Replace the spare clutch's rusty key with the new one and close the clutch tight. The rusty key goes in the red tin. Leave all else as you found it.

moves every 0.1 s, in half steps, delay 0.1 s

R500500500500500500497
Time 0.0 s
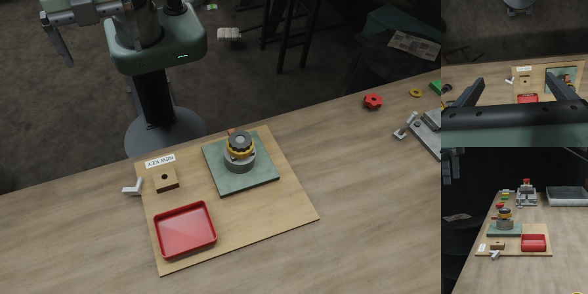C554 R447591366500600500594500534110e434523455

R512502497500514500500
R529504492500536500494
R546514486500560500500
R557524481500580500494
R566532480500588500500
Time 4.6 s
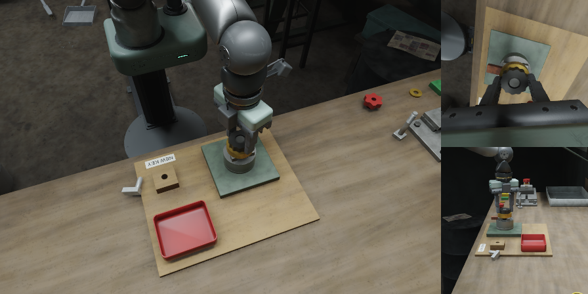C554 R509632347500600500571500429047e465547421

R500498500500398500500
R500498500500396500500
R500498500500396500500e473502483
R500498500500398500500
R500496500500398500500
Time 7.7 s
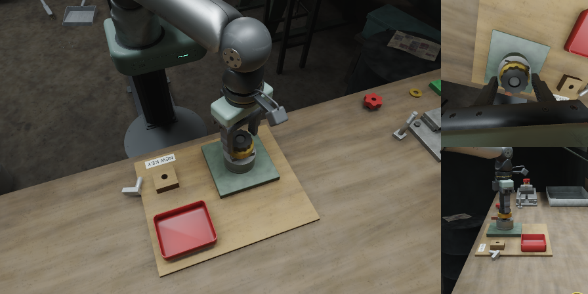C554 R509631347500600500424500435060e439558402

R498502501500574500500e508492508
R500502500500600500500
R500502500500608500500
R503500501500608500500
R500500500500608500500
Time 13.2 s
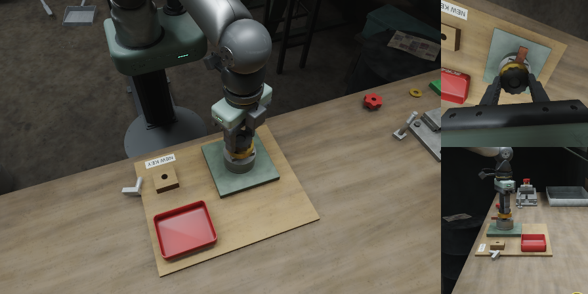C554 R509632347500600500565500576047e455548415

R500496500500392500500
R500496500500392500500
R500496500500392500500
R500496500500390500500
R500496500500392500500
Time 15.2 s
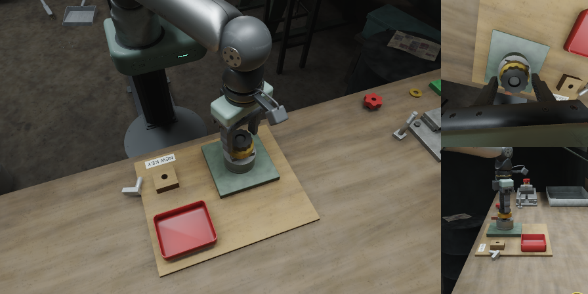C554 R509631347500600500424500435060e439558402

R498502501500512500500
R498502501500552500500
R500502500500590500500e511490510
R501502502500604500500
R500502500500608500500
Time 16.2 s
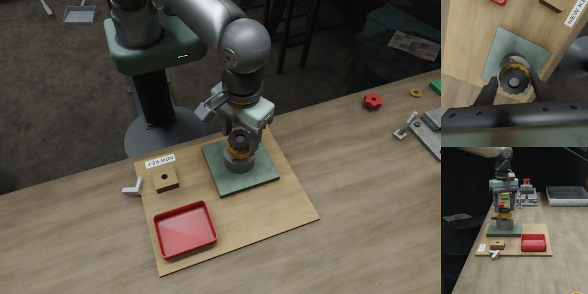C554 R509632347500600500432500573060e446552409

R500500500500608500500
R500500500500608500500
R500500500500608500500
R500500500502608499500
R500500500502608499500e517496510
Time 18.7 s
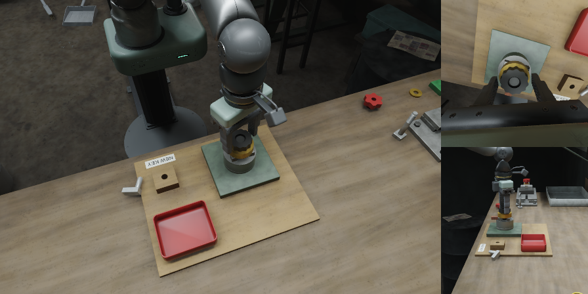C554 R509632347500600500423500436060e473548427

R500500500500500500460
R500500500500500500460
R500500500500500500490
R500500500500488500490
R500500500500448500490
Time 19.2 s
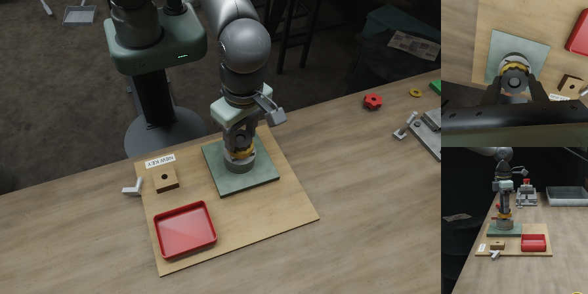C554 R509632347500600500424500435047e473548427

R500500500500410500500
R500500500500396500500
R500500500500392500500
R500500500500392500500
R500500500500392500500
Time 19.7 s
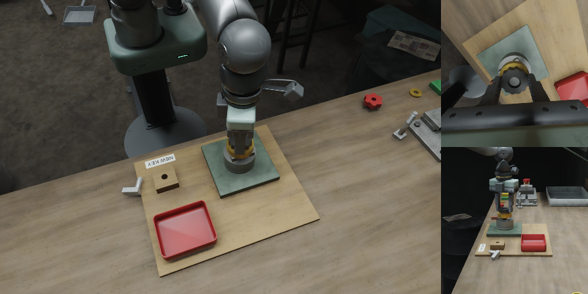C554 R509632347500600500503500400047e469547424

R500500500500392500500
R500500500500392500500
R500498500500392500500
R500498500500392500500
R500498500499390498500e471500484
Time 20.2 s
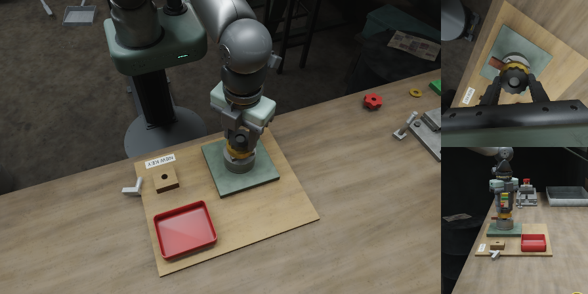C554 R509632347500600500588501452047e463547421

R500498500499392498500
R500498500499392498500
R500498500499392498500
R500498500500392500500
R500498500500392500500
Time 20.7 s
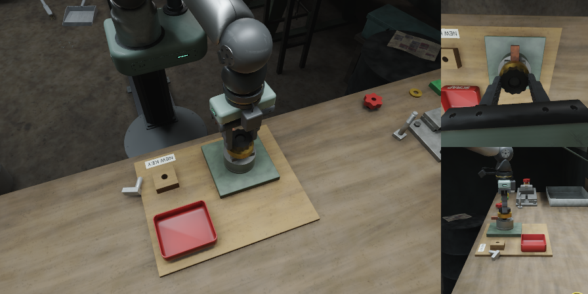C554 R509631347499600500585500552047e457548417

R498498501502392499500
R498498501502392499500
R498498501502392499500
R498496501502392499500
R498496501502392499500e474512481
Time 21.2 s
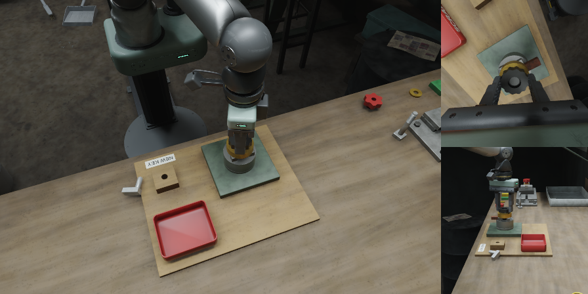C554 R509631347500600500497500600047e451549413

R498496501500392500500
R498496501500392500500
R500496500502392499500
R500496500500392500500
R500496500500392500500
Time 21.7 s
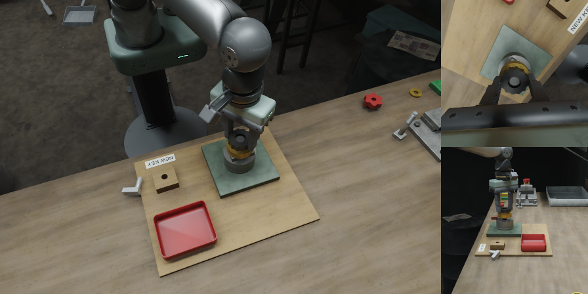C554 R509631347500600500412500548047e445552408

R500496500500392500500
R500496500500392500500e478520479
R500496500500390500500
R500496500500402500500
R500496500500442500500
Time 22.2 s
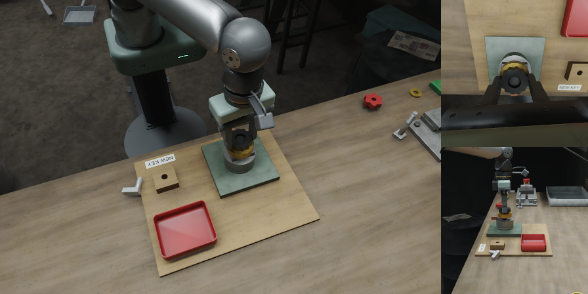C554 R509631347500600500414500448047e439557403

hold
hold
R500496500500500500513
hold
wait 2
R500496500
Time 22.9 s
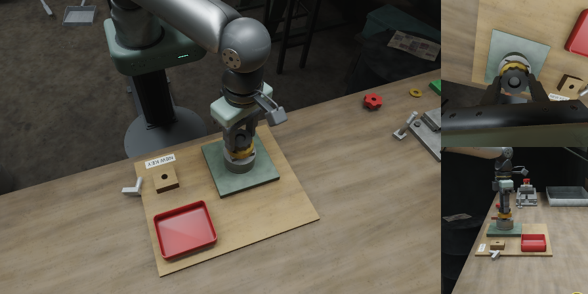C554 R509631347500600500424500435052e438558402

hold
hold
R500502500500530500500
R500502500500574500500
R500500500500600500500
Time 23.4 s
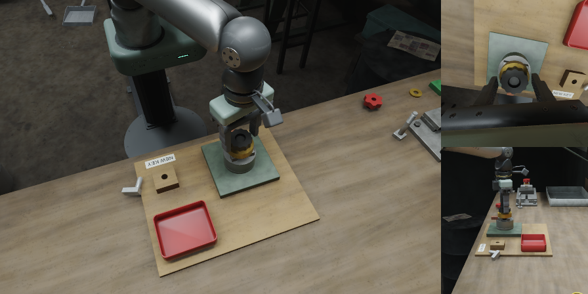C554 R509631347500600500414500450060e439558403

R498500501501608502500
R500502500501608502500
R500502500500608500500
R500502500500608500500
R500500500500608500500e516488512
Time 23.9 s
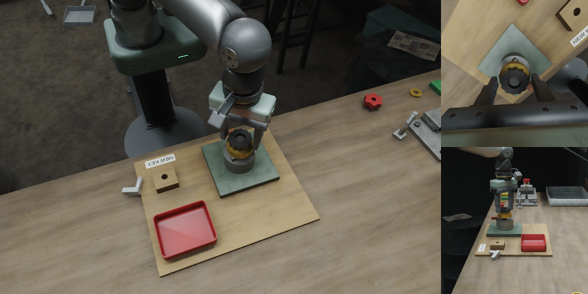C554 R509631347500600500413500549060e444553407

R500500500500608500500
R500500500500608500500
R503500501500608500500
R500500500500608500500
R498500501500608500500
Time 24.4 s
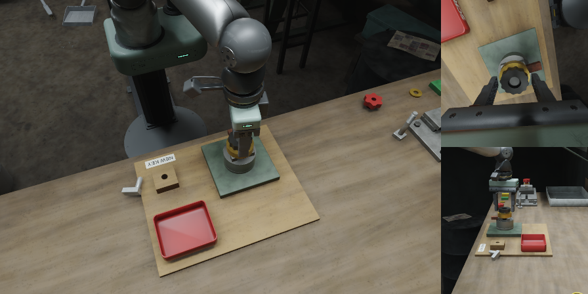C554 R509631347500600500499500600060e450549412

R500500500500608500500
R500500500501608502500
R500500500500606500500
R500500500500606500500
R500500500500608500500
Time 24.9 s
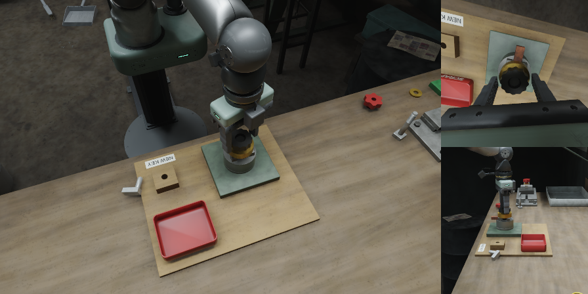C554 R509631347500600500586500552060e456547416

R502500499500608500500e516500511
R500500500500608500500
R498500501500608500500
R501498502500608500500
R500498500500608500500
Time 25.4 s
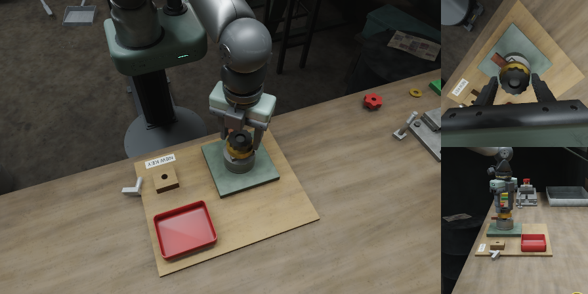C554 R509631347500600500588500452060e461547420

R500500500500608500500
R500502500500608500500
R500500500500608500500
R500500500500608500500
R500500500500608500500
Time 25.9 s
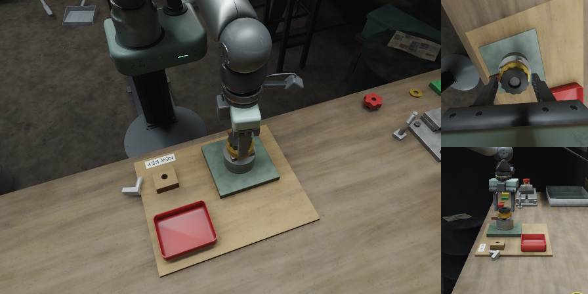C554 R509631347500600500502500400060e468547423

R500500500500608500500
R500500500500608500500
R500502500500578500500
R500502500500534500500
R500500500
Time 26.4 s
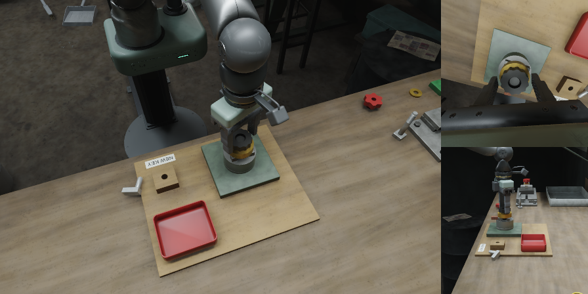C554 R509631347500600500424500435060e473548427

R500498500500500500460
R500500500500500500460
R500500500500500500460
R500500500500498500490
R500500500500498500490
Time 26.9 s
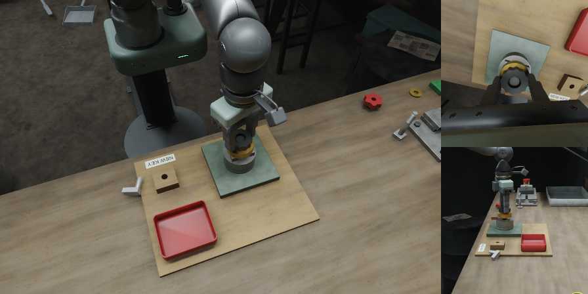C554 R509631347500600500424500436047e474548427

R500500500500472500490
R500500500500428500500
R500500500500402500500
R500500500500396500500e474494485
R500500500500396500500
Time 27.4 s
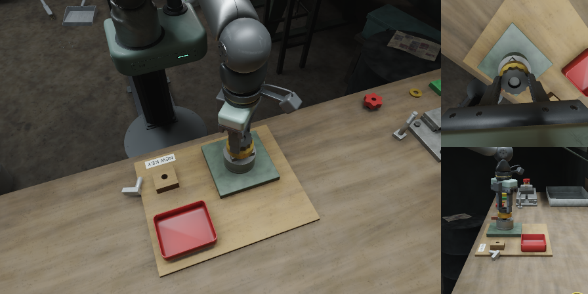C554 R509631347500600500470500405047e471547425

R500500500500396500500
R500498500500394500500
R500498500500394500500
R500498500500396500500
R500498500500396500500
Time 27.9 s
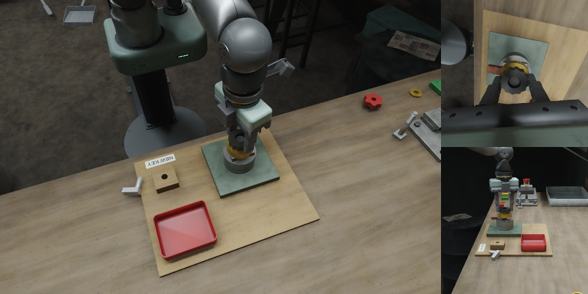C554 R509631347500600500565500424047e465547422

R500498500500394500500
R500498500499394498500
R500498500499396498500
R500498500500396500500
R500498500500396500500
